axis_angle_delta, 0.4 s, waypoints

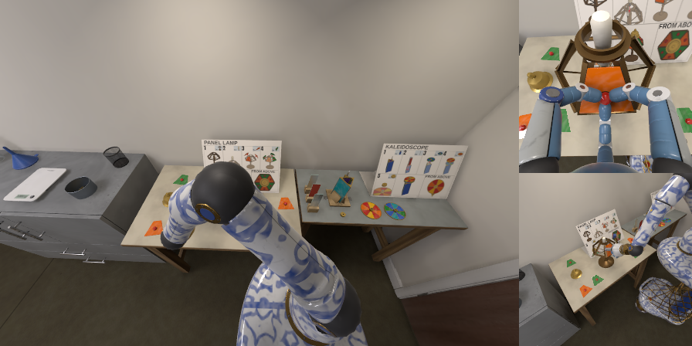R 402 399 192, 80 0 -60, -33 -84 -43, 13, tips 0 -15 132, 13 7 132, -12 6 132. Base. Camera 18 154 833, 66 2 -75, 3 -100 0

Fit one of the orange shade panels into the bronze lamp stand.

position: 0.4 0.1 -0.3; rotation: -0.50 -0.62 0.60 0.9; gripper: 0.0; thumb: 0.0 0.8 -0.5; index: -1.2 -0.6 -0.8; middle: 1.1 -0.5 -0.7
base: 0.0 -0.1 0.0
